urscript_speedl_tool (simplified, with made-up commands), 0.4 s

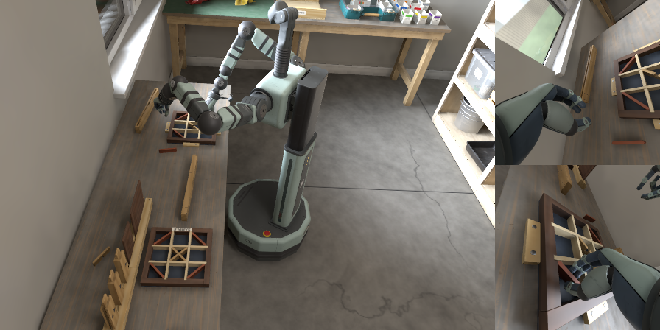R -131 1254 1644, -2 100 -2, -70 -2 -71, 15, tips 12 25 104, 20 53 105, 6 53 105, -8 34 51. L -315 1071 1430, 0 100 1, 66 1 -75, 17, tips 12 -24 104, 20 -54 105, 5 -54 105, -8 -34 56. Base. Camera 1277, 5 69 72, 100 -7 0

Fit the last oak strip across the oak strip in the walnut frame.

right: speedl(in_tool([-0.011, -0.026, -0.120, -0.01, 0.00, 0.19]), a=5)
right: rq_move(205)
right: set_thumb([0.000, 0.000, 0.000])
right: set_index([0.000, 0.000, 0.000])
right: set_middle([0.000, 0.002, 0.000])
right: set_ring([0.000, 0.001, 0.004])
left: speedl(in_tool([-0.138, -0.029, 0.029, -0.28, 0.05, -0.33]), a=5)
left: rq_move(201)
left: set_thumb([0.000, 0.000, 0.000])
left: set_index([0.000, 0.000, 0.000])
left: set_middle([0.000, 0.000, 0.000])
left: set_ring([0.000, 0.000, 0.000])
set_base([0.000, 0.000, 0.000])
